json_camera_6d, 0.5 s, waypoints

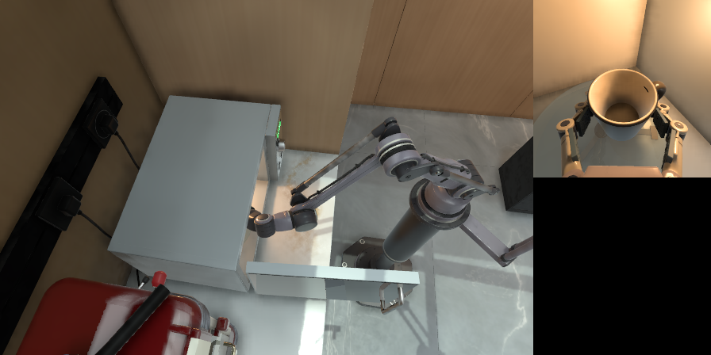R -163 72 1030, -67 -21 71, 60 -72 35, 81. Camera 1025, -6 -48 -87
{"arm": {"position": [-0.163, 0.072, 1.030], "rotation": [-0.433, -0.664, -0.610, 0.601, -0.717, 0.354], "gripper": 0.081}}

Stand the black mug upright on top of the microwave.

{"arm": {"position": [-0.163, 0.072, 1.029], "rotation": [-0.430, -0.666, -0.609, 0.608, -0.713, 0.351], "gripper": 0.067}}
